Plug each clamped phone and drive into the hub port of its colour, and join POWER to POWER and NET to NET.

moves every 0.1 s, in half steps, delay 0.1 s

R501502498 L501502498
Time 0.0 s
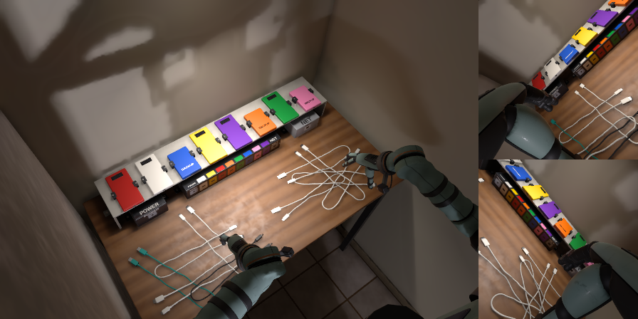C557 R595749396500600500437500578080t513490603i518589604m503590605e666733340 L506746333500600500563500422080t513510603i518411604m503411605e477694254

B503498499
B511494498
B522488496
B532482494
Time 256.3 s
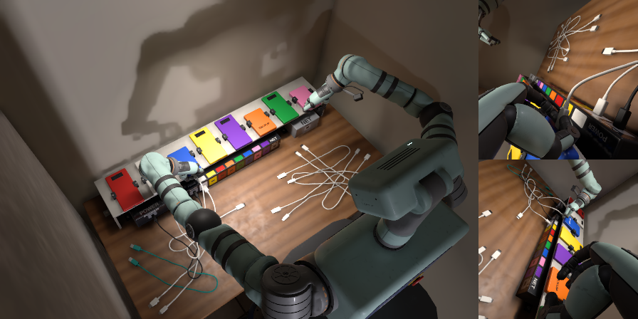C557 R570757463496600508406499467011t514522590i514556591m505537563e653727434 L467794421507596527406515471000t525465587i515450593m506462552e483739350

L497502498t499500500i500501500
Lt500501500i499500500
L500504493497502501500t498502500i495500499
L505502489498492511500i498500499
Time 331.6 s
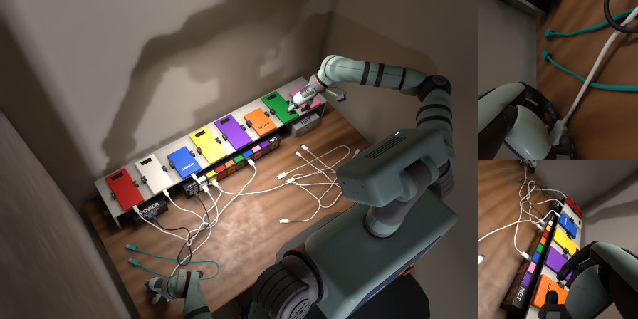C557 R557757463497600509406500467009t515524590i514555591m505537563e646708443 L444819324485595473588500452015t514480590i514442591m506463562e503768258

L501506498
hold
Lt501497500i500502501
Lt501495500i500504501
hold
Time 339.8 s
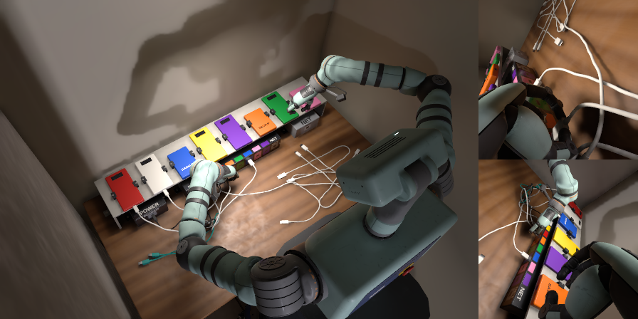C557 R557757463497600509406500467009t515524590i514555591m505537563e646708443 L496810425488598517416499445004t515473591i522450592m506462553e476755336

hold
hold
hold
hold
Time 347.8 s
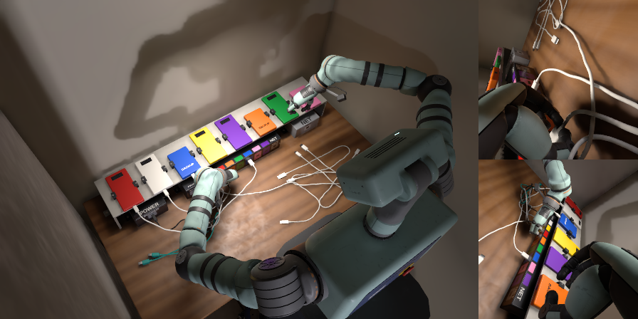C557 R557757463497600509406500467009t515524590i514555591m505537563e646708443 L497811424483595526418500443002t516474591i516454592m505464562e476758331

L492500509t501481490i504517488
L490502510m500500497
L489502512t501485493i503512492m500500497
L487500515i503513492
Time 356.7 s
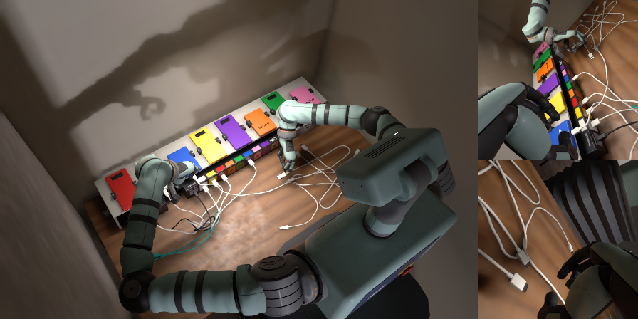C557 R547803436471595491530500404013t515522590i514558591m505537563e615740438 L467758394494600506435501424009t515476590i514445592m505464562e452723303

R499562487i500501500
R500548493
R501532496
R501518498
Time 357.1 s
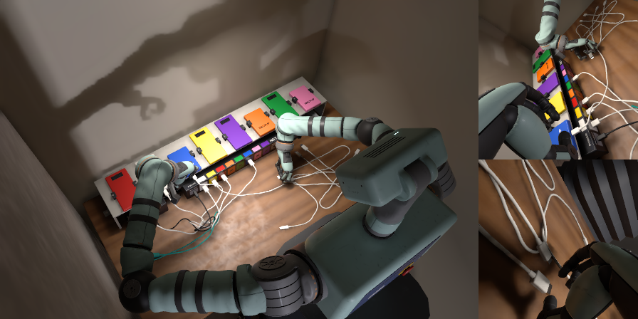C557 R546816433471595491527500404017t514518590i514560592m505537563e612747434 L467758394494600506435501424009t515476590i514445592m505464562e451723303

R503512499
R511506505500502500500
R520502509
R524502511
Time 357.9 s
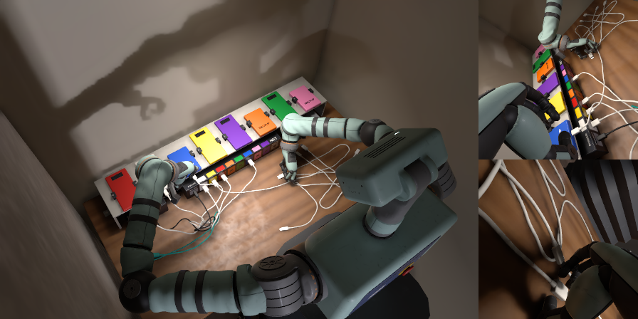C557 R551818436470595492526500403017t514518590i514560591m505537563e614749434 L467758394494600506435501424009t515476590i514445592m505464562e452723303

hold
hold
hold
Rt500505500i500496501
hold
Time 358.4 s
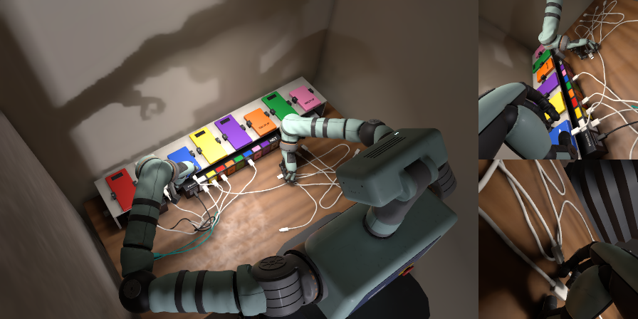C557 R550819436470595492526500404017t514518590i514559591m505537563e614749433 L467758394494600506435501424009t515476590i514445592m505464562e452723304

Rt501504500
Rt501503500i501496500
R500506500i501496500
Ri500496500
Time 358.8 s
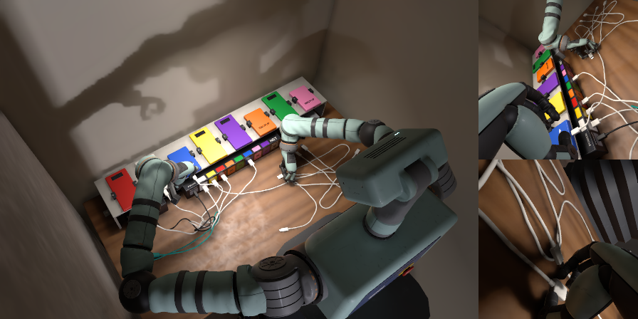C557 R550819435470595491526500404011t514523590i514556591m505537563e614749433 L467758394494600506435501424009t515476590i514445592m505464562e452723304

Rt500502500i500496501
Rt500502500i500496501
Rt500503500i500496501
Rt500501500i500498500m500500499
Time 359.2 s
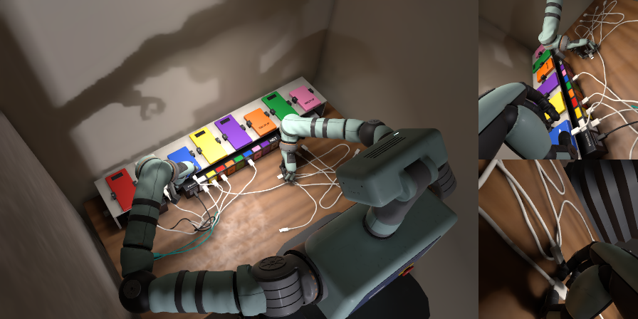C557 R550819435470595492526500404007t514525590i515553591m505537563e614749433 L467758394494600506435501424009t515476590i514445592m505464562e452723304

Rt501506497i501493497m500500497
Rt501511494i502489494
R500502500t501512494i502488494m500500497
R500498500m500500497 L503500499
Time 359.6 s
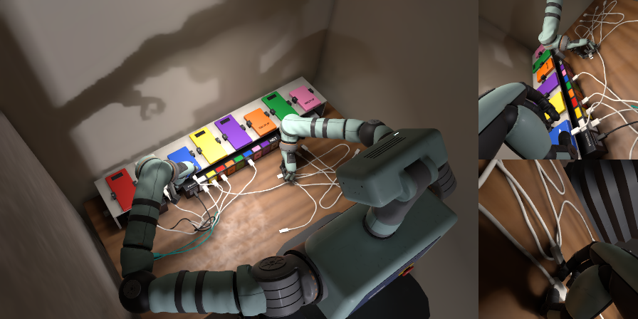C557 R550819435470595492526500404005t515527589i515552591m505537561e614749433 L467758394494600506435501424009t515476590i514445592m505464562e451723304

R501488498t501509496i502490495
R501474498t500506498i501493497m500500497
R503474499t500504499i501494498
R503488499m500500497
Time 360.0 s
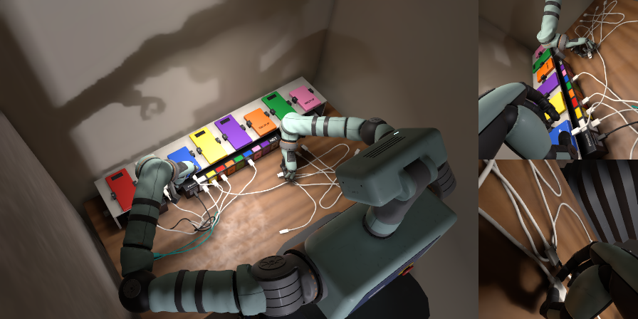C557 R550816435470595492526500403005t515527590i515552591m505537557e615747435 L467757394494600506435501424009t515476590i514445592m505464562e451723304

hold
Rm500500498
hold
Rm500501498
R499492497500504500500
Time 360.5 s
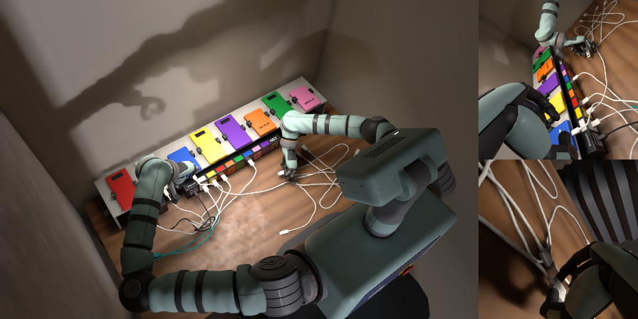C557 R550814436470595492526500404005t515527590i515551592m505537554e616747435 L467757394494600506435501424009t515476590i514445592m505464562e451723303

R499476497500510500500
R491460492500520500500
R475444483500536500500e529474518
R457448471500548500500
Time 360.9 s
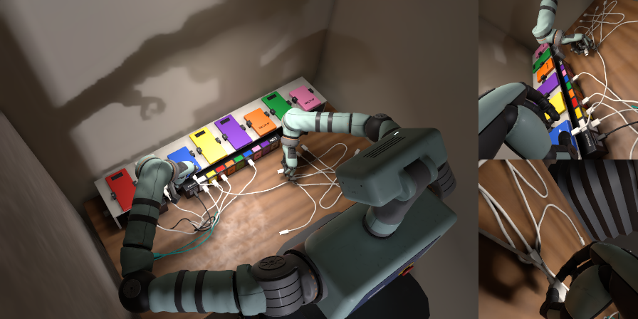C557 R549809435470595494518500402005t515527590i515551592m505538553e619745437 L467757394494600506435501424009t515476590i514445592m505464562e451723303

R441470459500552500500t500506497i501493496
R429486454499552502500t500508497i501492496
R426496452501552503500t501509496i502491495
R426500449501554503500t501510495i502490494
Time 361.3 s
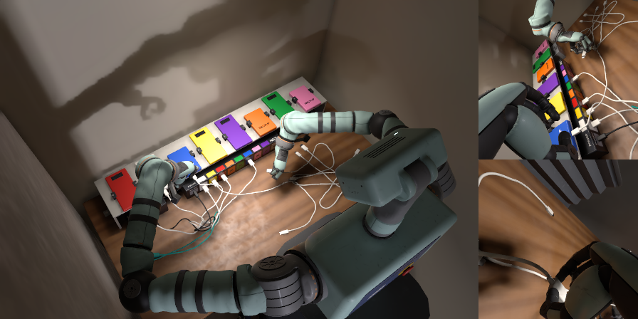C557 R536801427471595506480500402005t515527590i515551592m505538553e621743438 L467757394494600506435501424009t515476590i514445592m505464562e451723304

R424500448499554502500t501511494i502489493
R426506456499554502500t501512494i503488493
R425518468502554501500
R429532488502550501500i502488493
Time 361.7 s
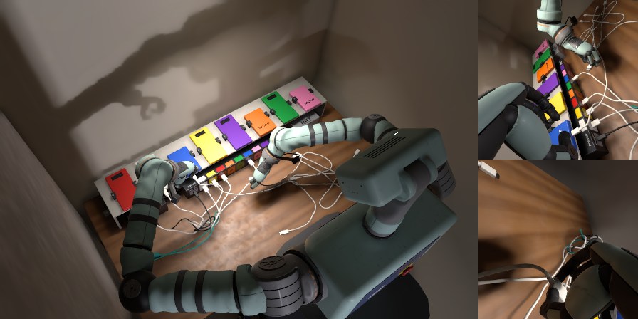C557 R520801418476595517442500418005t515527590i516551592m505538553e613745435 L467757394494600506435501424009t515476590i514445592m505464562e451723304

R440544510501542503500
R458544522501530503500
R476534520502518501500
R491522513502510501500
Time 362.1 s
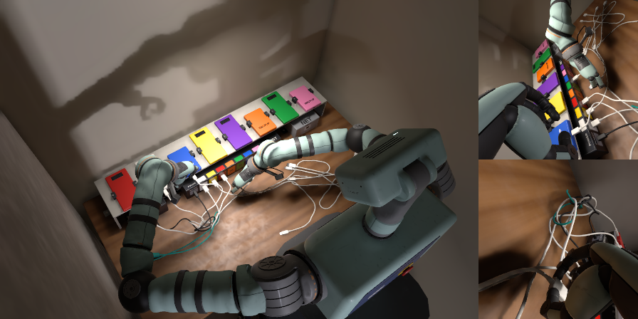C557 R506809419482595524420500440005t515527590i518551592m505538553e602751429 L467758394494600506435501424009t515476590i514445592m505464562e451723304

hold
Ri500488494
Rt501508497i499492496
Rt500506498i498494497
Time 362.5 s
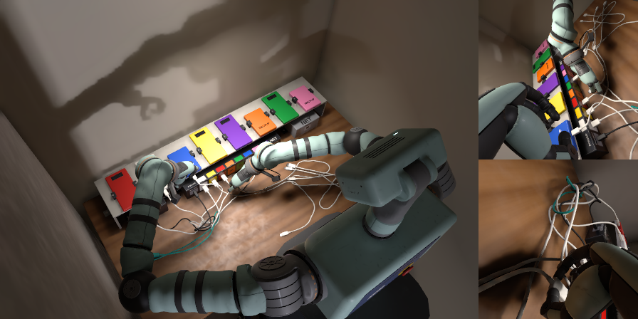C557 R505811420483595525417500444005t515527590i518551592m505538553e601752428 L467757394494600506435501424009t515476590i514445592m505464562e451723304

R501502498
hold
Rt501507497i501493496
Rt501508497i501491496
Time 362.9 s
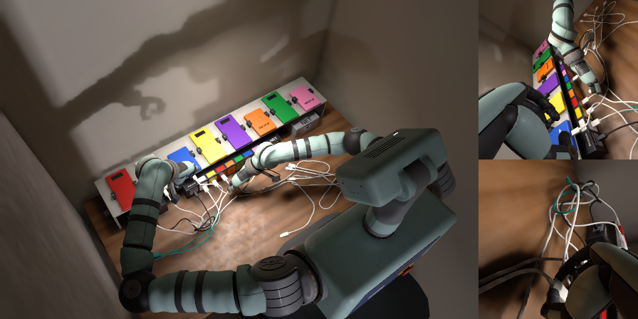C557 R505811420482595525417500444005t514527590i515551592m505538553e601752428 L467757394494600506435501424009t515476590i514445592m505464562e451723304

Rt501509496i501491495
Rt501507497i501492496
Rt501508497
R502502501t501510495i502490494
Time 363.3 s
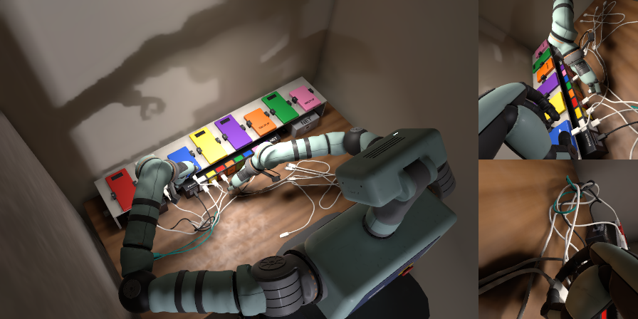C557 R505811420482595525417500444005t514527590i515551592m505538553e601752428 L467757394494600506435501424009t515476590i514445592m505464562e451723304

R504500515497500498500i502490495
R510500531493502495500t501507497i501492496
R508500537489502495500t501509496i501491495
R502500536489502495500
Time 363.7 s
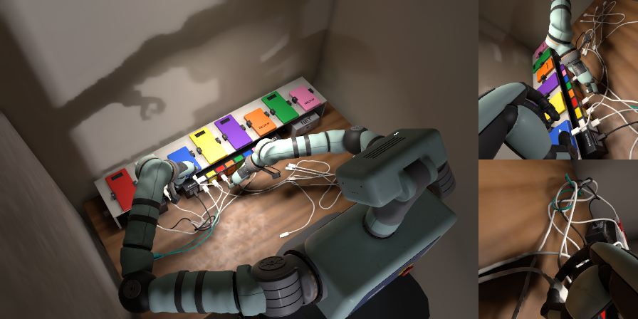C557 R506811424484596523417500444005t514527590i515551592m505538553e601751429 L467757394494600506435501424009t515476590i514445592m505464562e451723304

R498500525493502495500t501506498i501493497
R495502514495500497500
R498502506
hold
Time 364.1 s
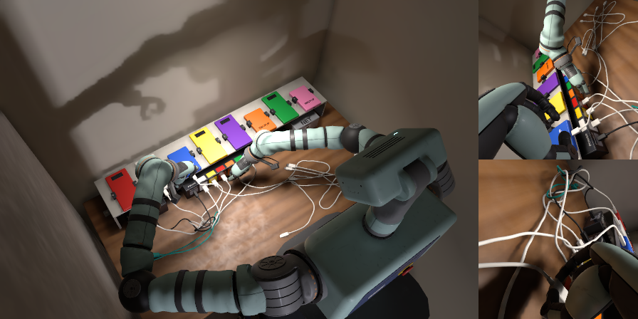C557 R506811430488598517417499445005t515527590i515551592m505538553e598749429 L467757394494600506435501424009t515476590i514445592m505464562e451723304

hold
hold
hold
R499500502
R496500502
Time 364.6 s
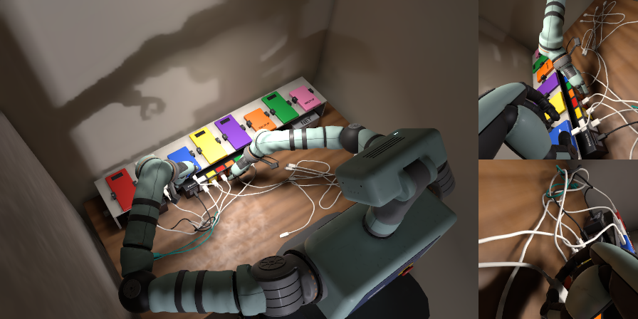C557 R506811430488598516417499445005t515526591i515551592m505538553e598749429 L467757394494600506435501424009t515476590i514445592m505464562e451723304

R496500502
R498500503
R498500503
R498500503t500507497
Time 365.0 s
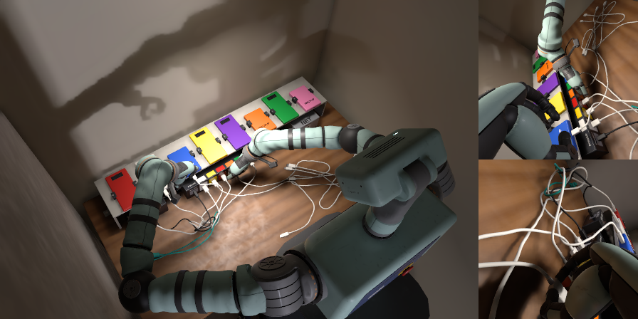C557 R505811431488598516417499445005t515526591i515551592m505538553e597749429 L467757394494600506435501424009t515476590i514445592m505464562e451723304

R499502504t500509496i502492495
R501502506t500510496i502490495
Rt500511495i502489494
Rt501513494i502488493
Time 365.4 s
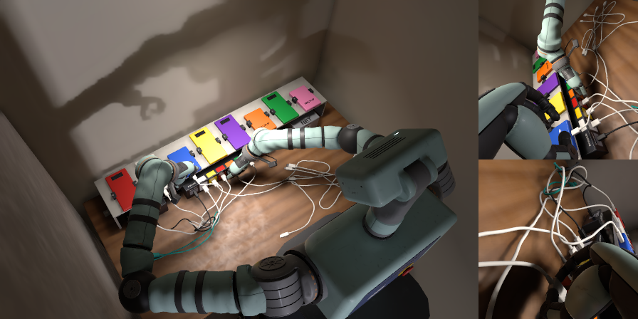C557 R504811431488598516417499445005t515527590i515551592m505538553e596749428 L467757394494600506435501424009t515476590i514445592m505464562e451723304

R501502503t501514493i503487492
hold
hold
hold
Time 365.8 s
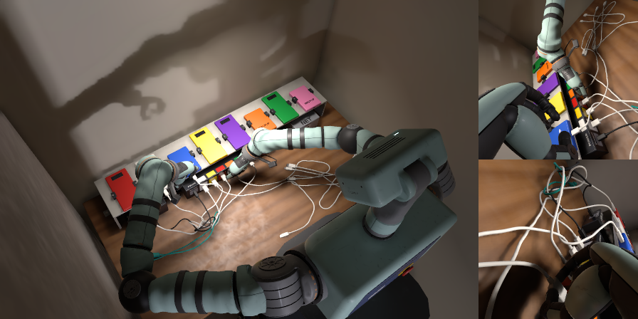C557 R504811431488598516417499445005t515527590i515551592m505538553e596749428 L467757394494600506435501424009t515476590i514445592m505464562e451723304

hold
hold
R502502504500498500500t502520488i504481487
R501502506t503526482i506476481
R500502507500496500500
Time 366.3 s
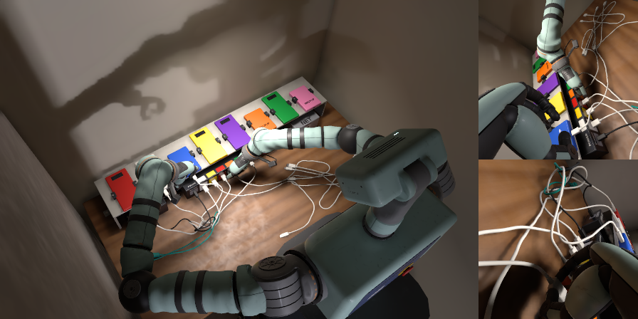C557 R504811431488598516417499444005t515527590i515551592m505538553e596749428 L467757394494600506435501424009t515476590i514445592m505464562e451723304

R500502507500496500500i506476480
R499502509500496500500
R498502511500496500500
R499502512500496500500
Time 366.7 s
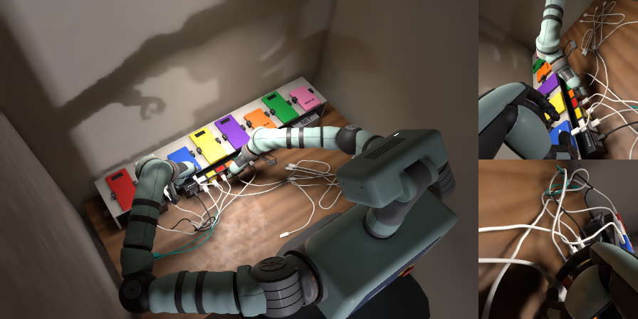C557 R504811432487598516419499441005t516527591i515551592m505538553e595749428 L467757394494600506435501424009t515476590i514445592m505464562e451723304

R498500513
R497500512500498500500
R495502511
R498504511
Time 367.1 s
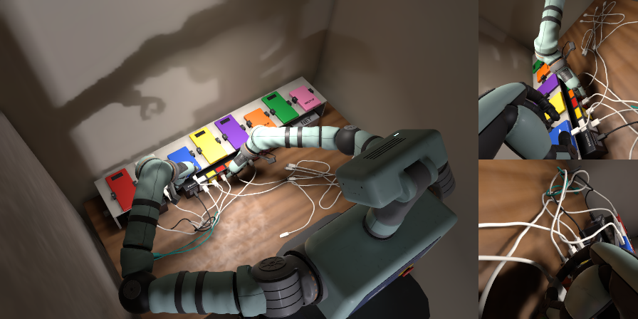C557 R503811433487598515421499439004t517527591i515551592m505538553e594749427 L467757394494600506435501424009t515476590i514445592m505464562e451723304

R499504512
R500504514
R499502516
hold
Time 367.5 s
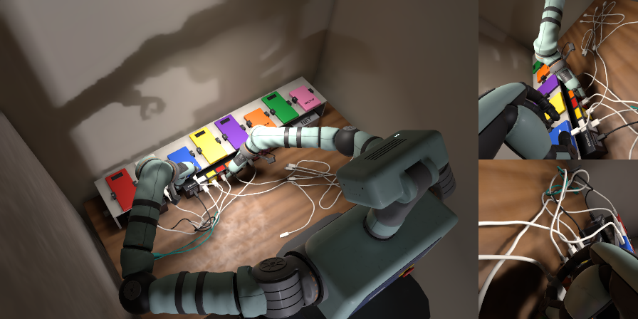C557 R503811433486598515421499438004t518528591i515551592m505538553e593749427 L467757393494600506435501424009t515476590i514445592m505464562e451723304

hold
hold
R502502511t500514492i503485492
R504502508t499500500i500499500
R505502506t500499500i500501500
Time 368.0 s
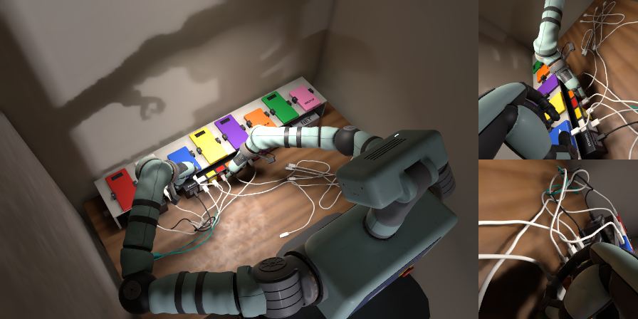C557 R503811433486598515421499438004t518528591i515551592m505538553e593749427 L467757394494600506435501424009t515476590i514445592m505464562e451723304

R508502503501502498500t500498500i500502500
R507500500t500497500i500501499
R507494497501500498500t500496500i500501499
R510482492501494498500i500501499
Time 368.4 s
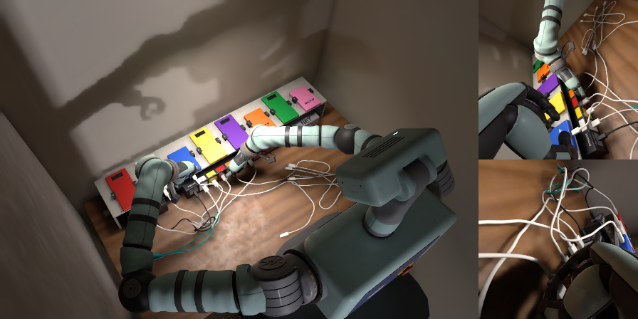C557 R503811433487598516421500439008t518526591i514555593m505538553e594748427 L467758394494600506435501424009t515476590i514445592m505464562e451723304

R515466481502484501500
R529450461501470503500t499499500m500499502
R543444440501458503500t498500500m500499505
R557458423503450502500t497500500i500499500m500498506e542484524
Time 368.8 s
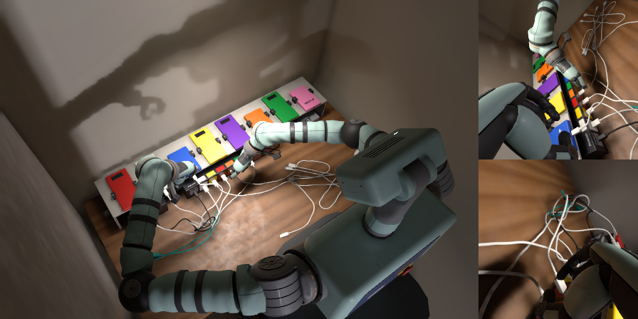C557 R508802427484598515432500427011t518523591i515556592m505538554e599746431 L467758394494600506435501424009t515476590i514445592m505464562e451723304

R564478413503448502500m500499506
R566492410501446503500m500500505
R569502409499446502500
R570504408499448502500
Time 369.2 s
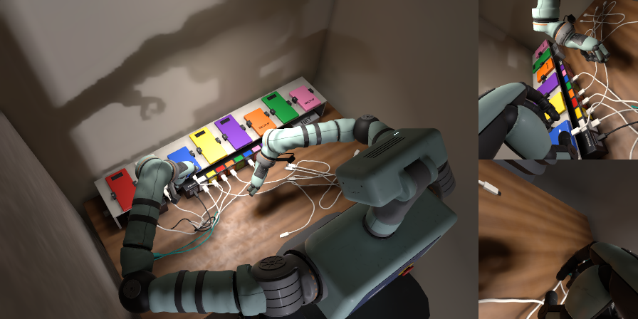C557 R521797408476597510466501406010t515523591i515555592m505536561e608745435 L467758394494600506435501424009t515476590i514445592m505464562e451723303

R570504408498448503500m500500501
R568504408498446503500
R565506411501444503500
R556512425499444502500
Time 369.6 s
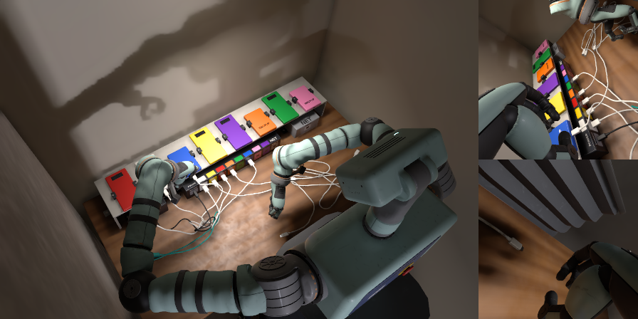C557 R536797388471596499505501400010t515523591i515555592m505536562e613747434 L467757394494600506435501424009t515476590i514445592m505464562e451723304

R545516441498448503500
R528514463498460503500
R513512485497474501500
R505508496498488499500
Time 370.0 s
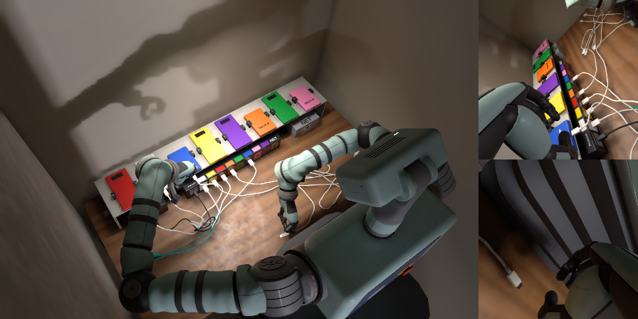C557 R544800377471595489538501408010t515523591i515555592m505536562e610749433 L467757394494600506435501424009t515476590i514445592m505464562e451723304

hold
hold
R509530497501504498500t500499500i500502500
R518560495501506498500
